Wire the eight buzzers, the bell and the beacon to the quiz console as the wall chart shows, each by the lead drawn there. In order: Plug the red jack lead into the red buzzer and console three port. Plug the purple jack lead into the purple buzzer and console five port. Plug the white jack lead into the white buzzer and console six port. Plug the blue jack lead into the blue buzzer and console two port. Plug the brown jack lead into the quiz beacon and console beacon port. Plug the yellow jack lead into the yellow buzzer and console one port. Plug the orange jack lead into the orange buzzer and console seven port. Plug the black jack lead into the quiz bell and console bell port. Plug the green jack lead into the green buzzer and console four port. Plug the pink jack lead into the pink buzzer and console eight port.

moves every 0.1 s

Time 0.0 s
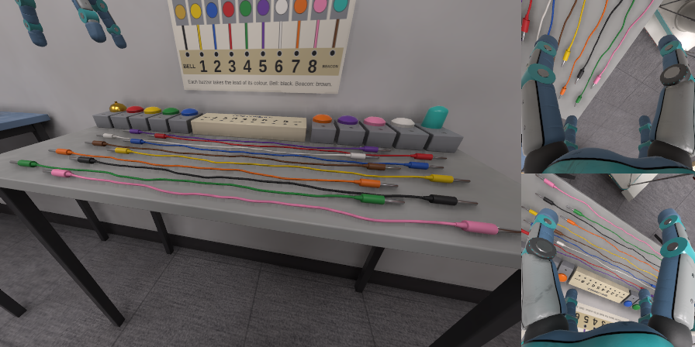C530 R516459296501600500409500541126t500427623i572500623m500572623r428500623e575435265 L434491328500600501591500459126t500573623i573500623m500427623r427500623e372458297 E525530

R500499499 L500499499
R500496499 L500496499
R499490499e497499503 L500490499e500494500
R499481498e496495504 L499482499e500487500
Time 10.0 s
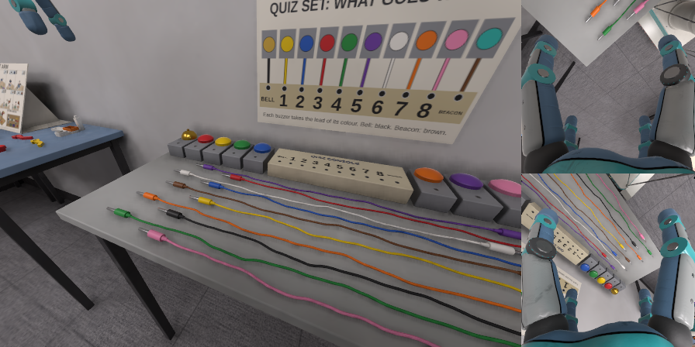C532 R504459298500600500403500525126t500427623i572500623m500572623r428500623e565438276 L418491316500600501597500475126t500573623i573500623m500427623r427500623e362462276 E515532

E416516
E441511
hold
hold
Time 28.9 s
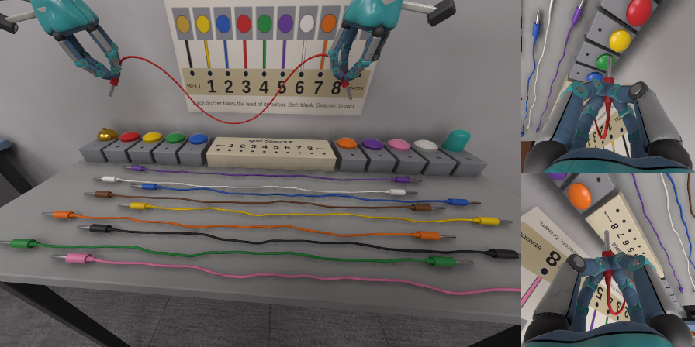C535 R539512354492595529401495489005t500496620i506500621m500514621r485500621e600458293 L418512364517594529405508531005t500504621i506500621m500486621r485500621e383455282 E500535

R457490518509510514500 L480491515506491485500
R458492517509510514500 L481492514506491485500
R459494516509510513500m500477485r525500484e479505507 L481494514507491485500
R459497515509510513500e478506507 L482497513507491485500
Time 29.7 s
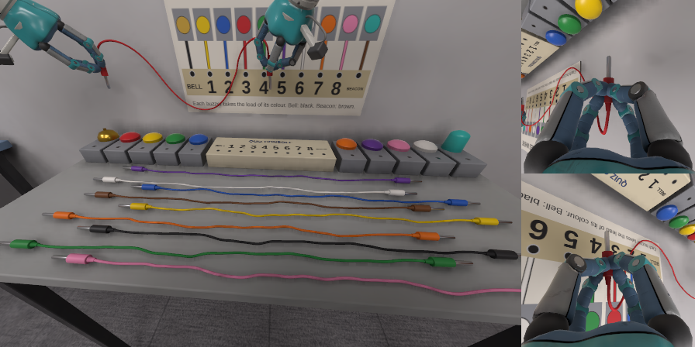C535 R503510368470577557411456512004t500496619i506500621m500514621r485500621e581466299 L403511376545572552412546511005t500504621i506500621m500486621r485500621e375465276 E500535

R477520505506506508500t500513491i476500481m500476484r525500484 L489520504504494491500m499523485r523501485
R485529501504504506500t500511493i477500483m500478486r522500486 L494529500503496494500m499523485r523501485
R493535497 L498535496m499523485r523501485
R497538491501501501500t500511492r523500485 L499537490m499523485r523501485
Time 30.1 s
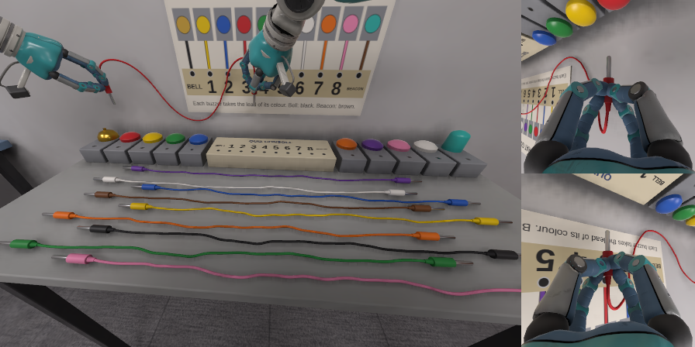C535 R496523369467571563416448514004t500497619i506500621m500514621r485500621e576475299 L400523377548566558416554508005t500504621i506500621m500486621r485500621e373475274 E500535

R499535486i477500482 L499535485500500499500m499523485r523501485
R499530482501500500500 L499529482m499523485r523501485
R498524480m500477485e505514497 L499524480m499523485r523501485
R499520482 L499519482m499523485r523501485
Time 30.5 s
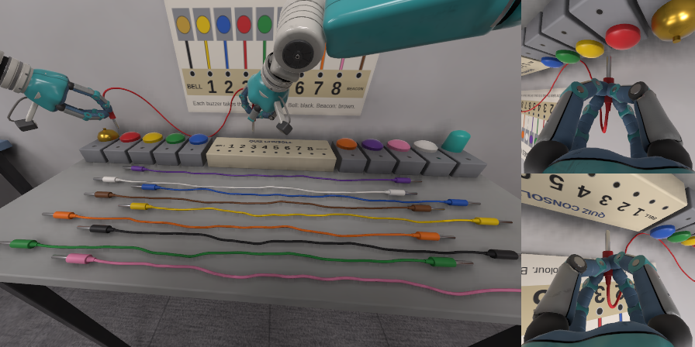C535 R495536362467570563416447514004t500497619i506500621m500514621r485500621e577484298 L399537370549565558417555508005t500504621i506500621m500486621r485500621e370481269 E500535

R500516486 L499516485m499523485r523501485
R500512491 L499512490m499523485r523501485
R499508494 L499508494m499523485r523501485
R499503497 L500504497m499523485r523501485
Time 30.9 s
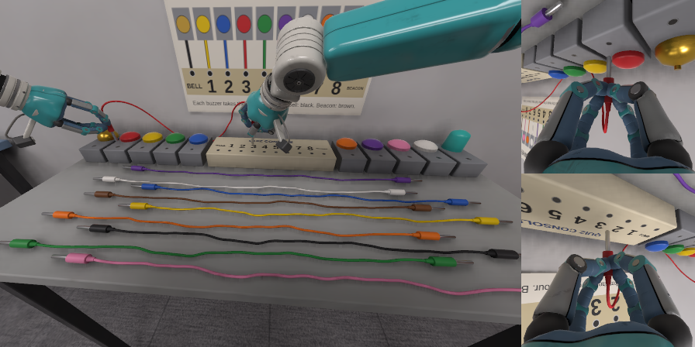C535 R495542358467570563416447514004t500497619i506500621m500514621r485500621e578488297 L399543366549565558417555508005t500504621i506500621m500486621r485500621e368484266 E500535

Lm499523485r523501485
R501499499 Lm499523485r523501485
Lm499523485r523501485
Lm499523485r523501485
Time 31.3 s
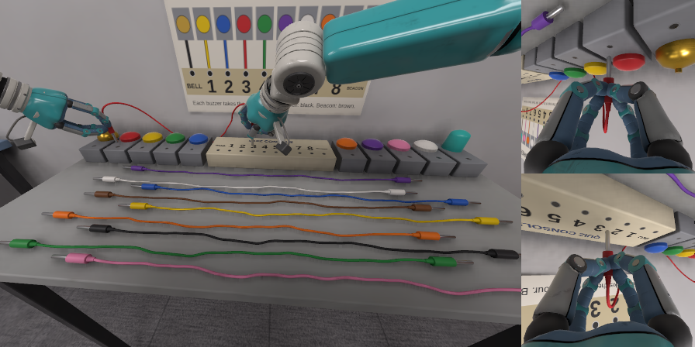C535 R495543358467570563416447514004t500497619i506500621m500514621r485500621e578488297 L399543365549565558417555508005t500504621i506500621m500486621r485500621e368484266 E500535

Lm499523485r523501485
R500499499 Lm499523485r523501485
R500501496499500498500 L498500498499500501500m499523485r523501485
R500504494498500498500 L497502497m499523485r523501485
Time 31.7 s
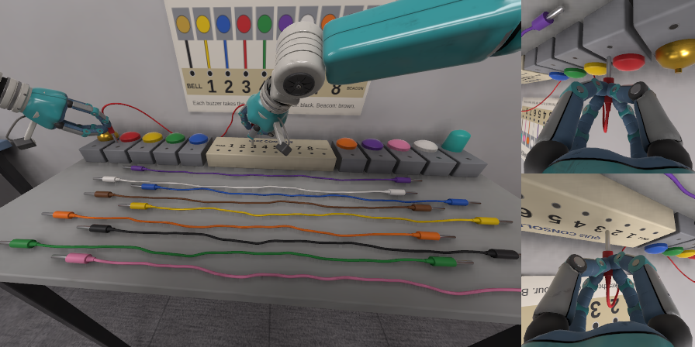C535 R495543358468571563416448515004t500497619i506500621m500514621r485500621e578488297 L399543365548566557416554508005t500504621i506500621m500486621r485500621e368484266 E500535

R499504496 L498503498m499523485r523501485
R500505499 L500505499m499523485r523501485
R500505501 L502505501m499523485r523501485
R499505501 L502504501m499523485r523501485
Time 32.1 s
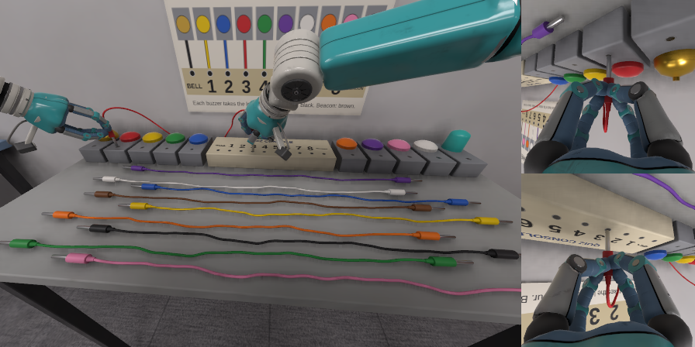C535 R495546357468572562415449515004t500497619i506500621m500514621r485500621e577489297 L398546365548566557416554508005t500504621i506500621m500486621r485500621e369486267 E500535

R499506500 L501505500m499523485r523501485
R500508499 L500508499m499523485r523501485
R500512499500500499500 L500512499m499523485r523501485
R500515499 L500515499m499523485r523501485
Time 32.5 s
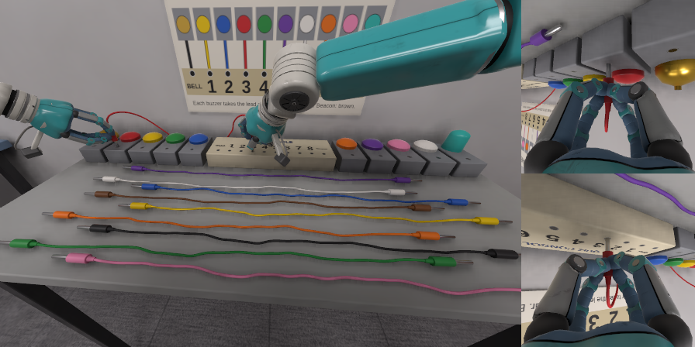C535 R494550358468571562415449515004t500497619i506500621m500514621r485500621e576492296 L398549366548566558416554508005t500504621i506500621m500486621r485500621e370489267 E500535

R501517499t500513490i475500479m500475482r525500483 L500518499t500484488i475500480m499525483r525501483
R501517499t500515488i472500475m500472479r528500479 L500517499t500482485i472500475m499528479r528501479
R501517499t500518486i469500472m500469476r531500476 L500517499t500480483i469500471m499531475r531501475
R501513499i469500471m500469476 L500513499m500532474
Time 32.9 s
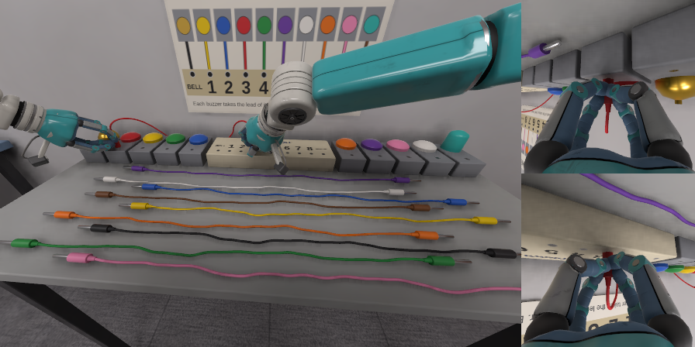C535 R494554358468571563415449514004t500497619i506500621m500514621r486500621e575495296 L398554366548566558416554508004t500503620i506500621m500486621r485500621e371493268 E500535

Rr532500475
R501506499 L500506499
R501500499 L500500499e499493502
R501496499 L500496499e498491501
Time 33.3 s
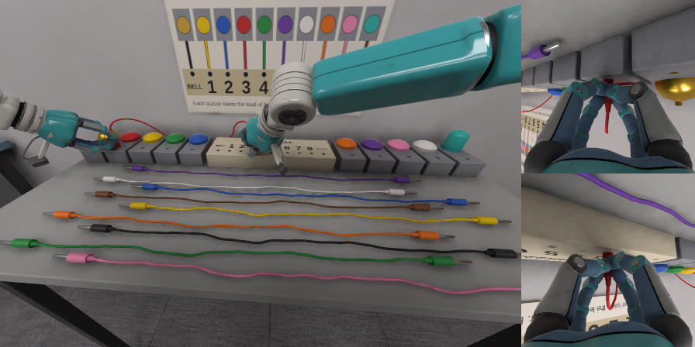C535 R494554358468571563415449515004t500497619i506500621m500514621r486500621e575495296 L398554366548566558416554508004t500503620i506500621m500486621r485500621e371491268 E500535

R501498499 L500497499
R501500499500500500500t500515488i472500475m500472479r529500479 L500499499t500481484i469500472m500531475r531500476
Rt500512491i475500480m500476483r525500483 L500500499t500486490i476500481m500525483r524500484
Rm500475483 Lt500487491i477500483m500523485r522500486
